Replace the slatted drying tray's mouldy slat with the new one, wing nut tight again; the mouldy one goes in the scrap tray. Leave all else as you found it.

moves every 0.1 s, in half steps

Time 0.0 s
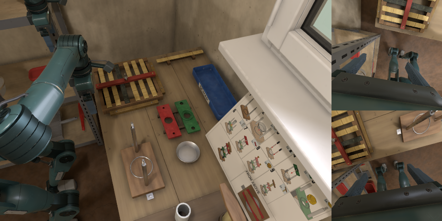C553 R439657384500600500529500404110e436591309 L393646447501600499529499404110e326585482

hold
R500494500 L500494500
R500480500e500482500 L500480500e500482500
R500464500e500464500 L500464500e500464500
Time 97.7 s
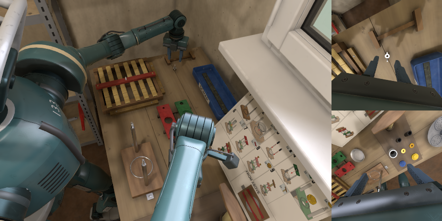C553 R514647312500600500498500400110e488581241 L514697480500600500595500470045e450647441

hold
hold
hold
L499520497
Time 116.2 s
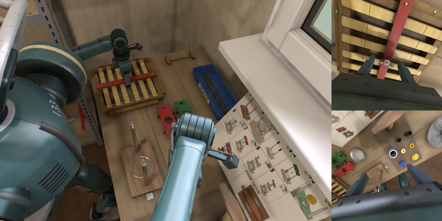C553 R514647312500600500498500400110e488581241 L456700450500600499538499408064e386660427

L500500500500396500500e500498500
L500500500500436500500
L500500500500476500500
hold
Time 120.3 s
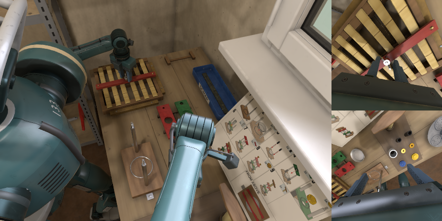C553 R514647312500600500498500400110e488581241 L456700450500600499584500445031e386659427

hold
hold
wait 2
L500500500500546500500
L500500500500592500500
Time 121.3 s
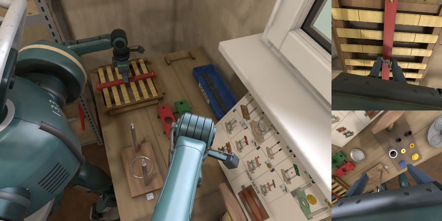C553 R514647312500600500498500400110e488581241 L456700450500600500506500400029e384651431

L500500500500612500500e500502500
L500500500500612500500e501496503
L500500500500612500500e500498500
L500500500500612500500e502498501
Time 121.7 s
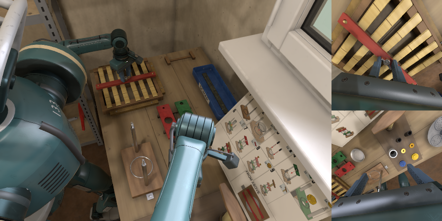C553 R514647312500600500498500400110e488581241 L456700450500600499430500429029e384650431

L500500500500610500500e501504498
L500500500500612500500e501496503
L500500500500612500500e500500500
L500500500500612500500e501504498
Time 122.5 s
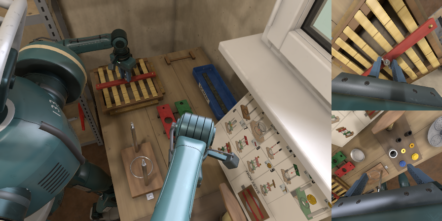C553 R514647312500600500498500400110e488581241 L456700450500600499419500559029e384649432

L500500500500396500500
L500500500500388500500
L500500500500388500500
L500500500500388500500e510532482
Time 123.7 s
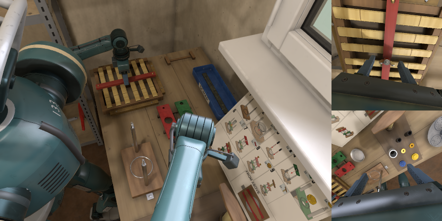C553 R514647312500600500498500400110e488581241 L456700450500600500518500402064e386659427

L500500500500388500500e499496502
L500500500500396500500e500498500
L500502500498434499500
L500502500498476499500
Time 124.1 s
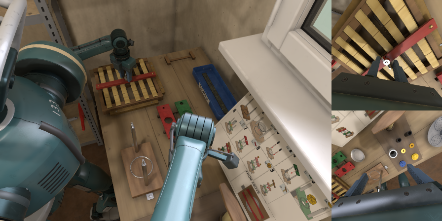C553 R514647312500600500498500400110e488581241 L456700450500600499583499444031e386660426

L500500500500496500500
hold
hold
L500500500500546500500
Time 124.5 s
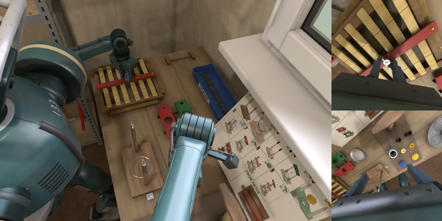C553 R514647312500600500498500400110e488581241 L456700450500600499584499446029e386660426

L500500500500592500500
L500500500500612500500
L500500500500612500500
L500500500500610500500e494474515
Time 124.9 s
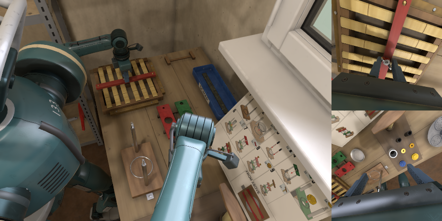C553 R514647312500600500498500400110e488581241 L456700450500600499526499403029e384652430

L500500500500612500500e498486508
L500500500500614500500e500502500
L500500500500612500500
L500500500500612500500e500500500
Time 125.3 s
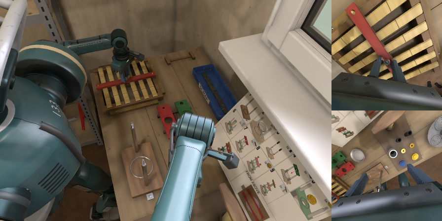C553 R514647312500600500498500400110e488581241 L456700450500600499456499410029e383650432

L500498500500612500500e501504498
L500500500500610500500e502506496
L500500500500612500500e499496502
L500500500500612500500e500498500
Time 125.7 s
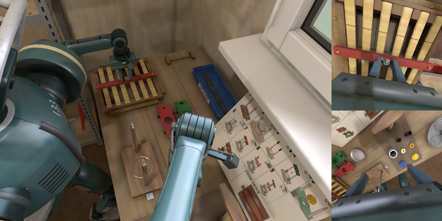C553 R514647312500600500498500400110e488581241 L456700450500600499404500471029e384650431

L500500500500614500500e501504498
L500500500500614500500e500500500
L500500500500598500500
L500500500500520500500
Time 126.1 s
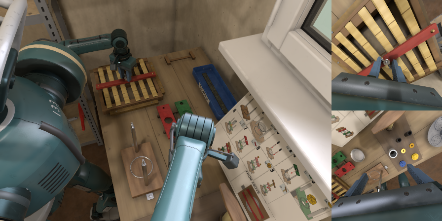C553 R514647312500600500498500400110e488581241 L456700450500600499417500556029e384649432

L500500500500438500535
L500500500500396500500
L500500500500388500500
L500500500500388500500
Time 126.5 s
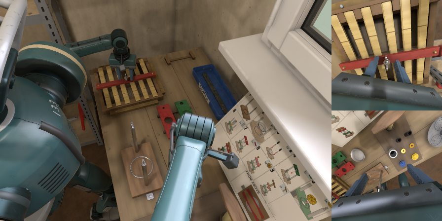C553 R514647312500600500498500400110e488581241 L456700450500600499400500499049e385655429

L500500500500390500500e510530482
L500500500500390500500e504514493
L500500500500388500500e500502500
L500500500500388500500e499498502
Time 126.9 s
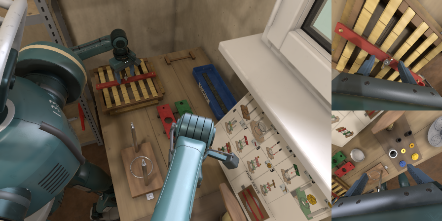C553 R514647312500600500498500400110e488581241 L456700450500600499433500426064e386659427

L500500500500388500500e500498500
L500500500500388500500e500498500
L500500500500388500500e499498502
L500500500500390500500e503504499
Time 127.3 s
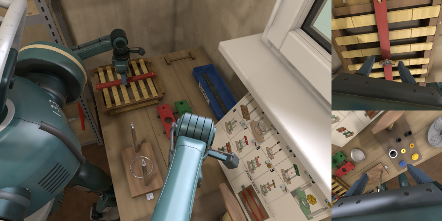C553 R514647312500600500498500400110e488581241 L456700450500600499499499400064e386659427

L500500500500390500465e503502499
L500500500500390500500e499496502
L500500500500396500500e500498500
L500500500500434500500
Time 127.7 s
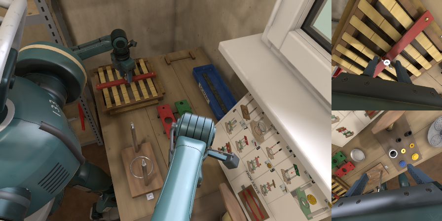C553 R514647312500600500498500400110e488581241 L456700450500600500578500437044e386659427

L500500500500476500500
hold
hold
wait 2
L500500500500546500500
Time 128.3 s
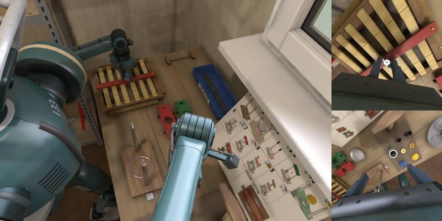C553 R514647312500600500498500400110e488581241 L456700450500600500584500446029e386660426

L500500500500592500500
L500500500498610499500
L500500500500610500500
L500500500500610500500e494474515
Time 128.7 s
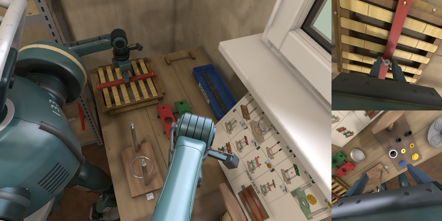C553 R514647312500600500498500400110e488581241 L456700450500600499526499403029e384652430

L500500500500612500500e498486508
L500500500500612500500e502500501
L500500500500612500500e501496503
L500500500500612500500e500502500
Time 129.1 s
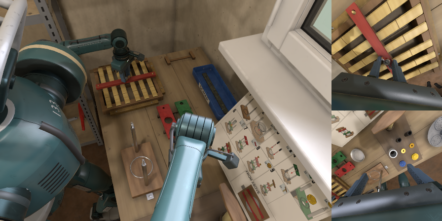C553 R514647312500600500498500400110e488581241 L456700450500600499447499415029e384650431

L500500500500614500500e500500500
L500500500500612500500e501502498
L500500500500610500500e499496502
L500500500500612500500e500500500
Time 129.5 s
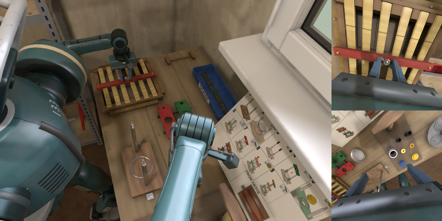C553 R514647312500600500498500400110e488581241 L456700450500600499402500482029e384650431

L500500500500612500500e499504497
L500500500500612500500e498500499
L500500500500598500500
L500500500500520500500
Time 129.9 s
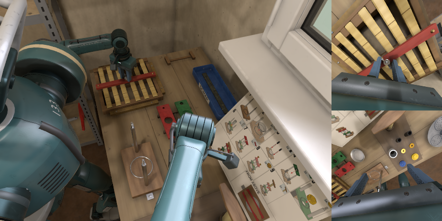C553 R514647312500600500498500400110e488581241 L456700450500600499418500557029e384649432

L500498500500438500535
L500500500500396500500
L500500500500388500500
L500500500500388500500
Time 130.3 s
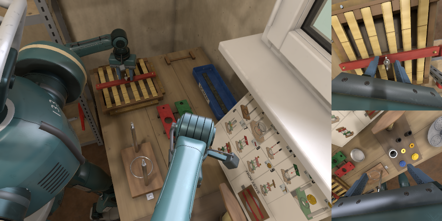C553 R514647312500600500498500400110e488581241 L456700450500600499400500499048e385655429

L500500500500390500500e507524488
L500500500500388500500e504514493
L500500500502386501500e502506496
L500500500500388500500e500500500
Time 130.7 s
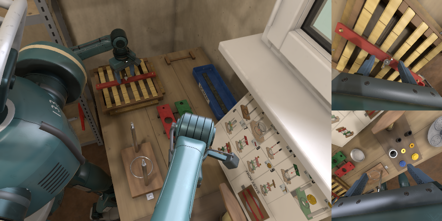C553 R514647312500600500498500400110e488581241 L456700450500600499433500426064e386659427

L500500500500388500500e500498500
L500500500500388500500e499498502
L500500500500388500500e499498502
L500500500500388500500e502506496
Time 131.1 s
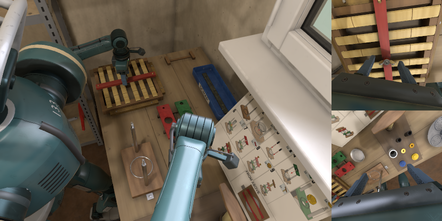C553 R514647312500600500498500400110e488581241 L456700450500600499509499400064e386659427

L500500500500390500460e501502498
L500500500500388500460e498496504
L500500500500396500460e499498502
L500500500500434500460
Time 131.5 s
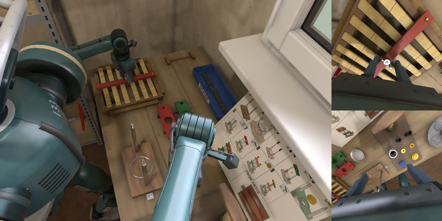C553 R514647312500600500498500400110e488581241 L456700450500600500578500437041e386659427

L500500500498474499460
hold
L500500500
hold
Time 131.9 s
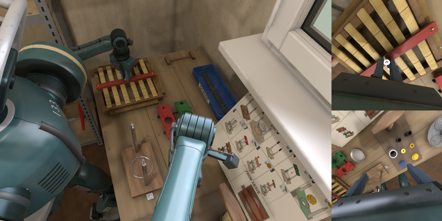C553 R514647312500600500498500400110e488581241 L456700450500600499584499446017e386660426

hold
L500500500500532500500
L500500500500564500500
L500500500500576500500
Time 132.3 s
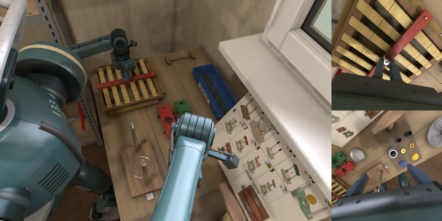C553 R514647312500600500498500400110e488581241 L456700450500600499565499424017e386657428

L500500500500576500500
L500500500500576500500
L500500500500574500500
L500500500501574498500
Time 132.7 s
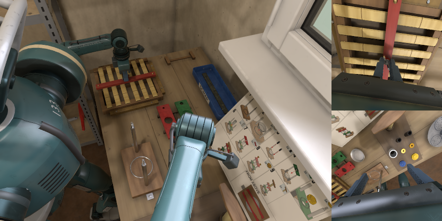C553 R514647312500600500498500400110e488581241 L456700450500600499515499401017e384652431

L500500500501576498500e499494502
L500500500500576500500
L500500500500574500500e501504498
L500500500500574500500e500508496
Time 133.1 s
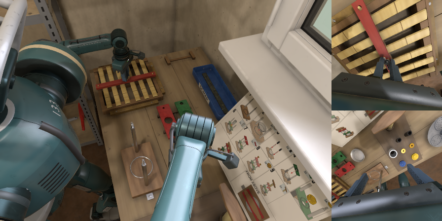C553 R514647312500600500498500400110e488581241 L456700450500600499467499406017e384650431

L500500500501576498500
L500500500501576498500e499504497
L500500500500576500500
L500500500500574500500e498494504
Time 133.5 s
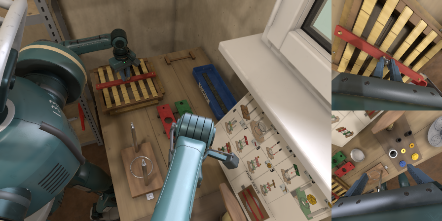C553 R514647312500600500498500400110e488581241 L456700450500600499418500442017e384651431

L500500500500576500500e499502497
L500500500500578500500
L500500500501578498500e499502497
L500500500501578498500e499506497
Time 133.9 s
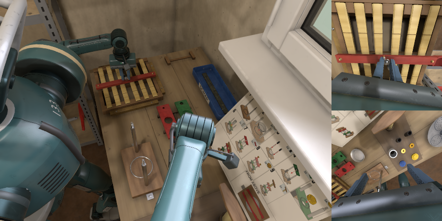C553 R514647312500600500498500400110e488581241 L456700450500600499400500495017e384650431

L500500500500572500500
L501500498500556500500
L501500498500540500500e499494502
L500500500500530500500e500508496
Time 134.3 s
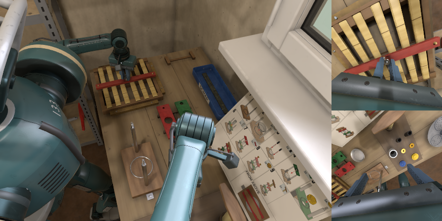C553 R514647312500600500498500400110e488581241 L456700450500600499405501530017e383649432

L500500500500494500500e499498502
hold
hold
hold
L500500500500496500500
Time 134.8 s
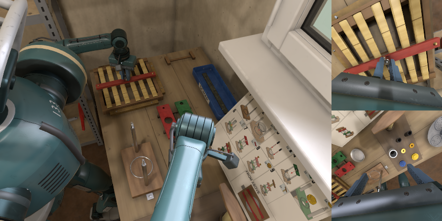C553 R514647312500600500498500400110e488581241 L456700450500600499404500527017e383649432

L500500500500496500532
hold
hold
hold
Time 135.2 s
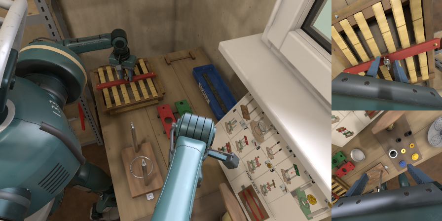C553 R514647312500600500498500400110e488581241 L456700450500600499403501525042e383649432

hold
hold
L500494500
L500478500
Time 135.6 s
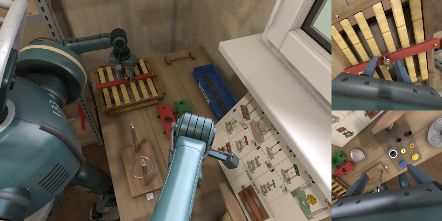C553 R514647312500600500498500400110e488581241 L456699450500600499403500525049e383649432

L500462500
L501450498
L506442494
L514438483
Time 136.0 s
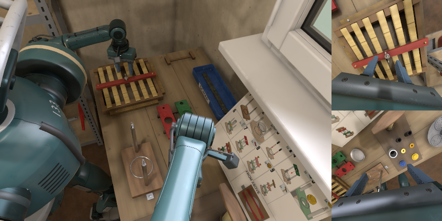C553 R514647312500600500498500400110e488581241 L457688449501600499403501525049e384647434

L523438474
L530438466
L531444464
L522460471
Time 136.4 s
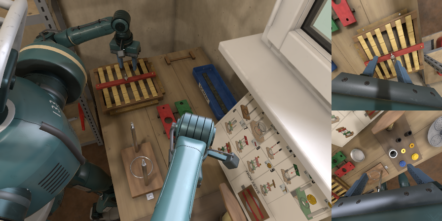C553 R514647312500600500498500400110e488581241 L463676443500600499403501525049e391645439

L514474483
L509484491
L505492496
hold
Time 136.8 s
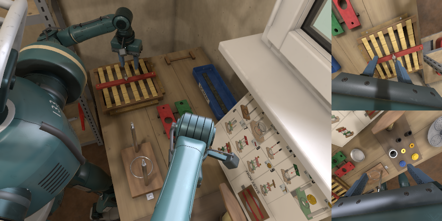C553 R514647312500600500498500400110e488581241 L465672440500600499403500525049e394644441

L501500498
hold
hold
hold
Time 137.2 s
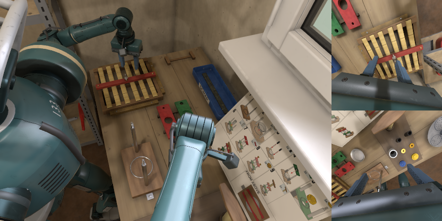C553 R514647312500600500498500400110e488581241 L465672440500600499403501525049e394644441

hold
hold
hold
hold
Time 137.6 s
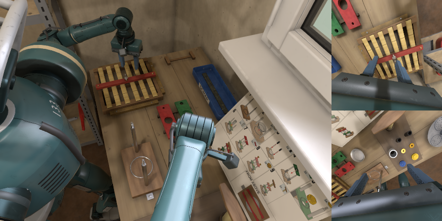C553 R514647312500600500498500400110e488581241 L465672440500600499403501525049e394644441

done
